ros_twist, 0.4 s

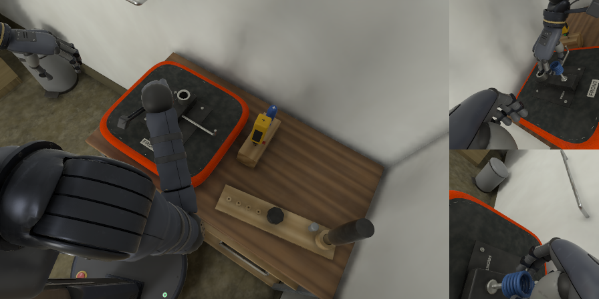R 464 -121 182, 18 -18 -97, 71 70 0, 29, tips 14 25 124, 24 69 126, 6 68 125, -10 43 56, -22 42 51. L 441 132 299, 6 -9 -99, -54 84 -10, 61, tips 15 -9 125, 21 -85 126, 4 -85 125, -12 -86 122, -27 -88 109. Base. Camera 22 -361 902, 43 3 -90, 19 -98 6

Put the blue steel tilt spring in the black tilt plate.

right_twist: {linear: {x: 0.001, y: 0.003, z: -0.091}, angular: {x: 0.00, y: 0.00, z: 0.00}}
right_gripper: {position: 0.014}
right_thumb: {thumb_x: 0.000, thumb_y: 0.000, thumb_z: 0.000}
right_index: {index_x: 0.000, index_y: 0.000, index_z: 0.000}
right_middle: {middle_x: 0.000, middle_y: 0.000, middle_z: 0.000}
right_ring: {ring_x: 0.000, ring_y: 0.000, ring_z: 0.000}
right_little: {little_x: 0.000, little_y: 0.000, little_z: 0.000}
left_twist: {linear: {x: 0.000, y: 0.000, z: 0.000}, angular: {x: 0.00, y: 0.00, z: 0.00}}
left_gripper: {position: 0.061}
left_thumb: {thumb_x: 0.000, thumb_y: 0.000, thumb_z: 0.000}
left_index: {index_x: 0.000, index_y: 0.000, index_z: 0.000}
left_middle: {middle_x: 0.000, middle_y: 0.000, middle_z: 0.000}
left_ring: {ring_x: 0.000, ring_y: 0.000, ring_z: 0.000}
left_little: {little_x: 0.000, little_y: 0.000, little_z: 0.000}
cmd_vel: {linear: {x: 0.000, y: 0.000}, angular: {z: 0.000}}
